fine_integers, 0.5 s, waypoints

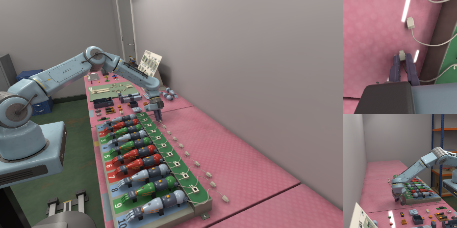R 661 113 -11, 1 -53 -85, -87 -43 25, 11. Base. Camera 360 -822 492, 33 84 -44, 92 -38 -3
66074,11263,-1121,22906,-13160,3884,1145,0,0,0

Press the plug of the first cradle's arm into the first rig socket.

66322,11469,186,22983,-13106,3775,0,-2,1,0
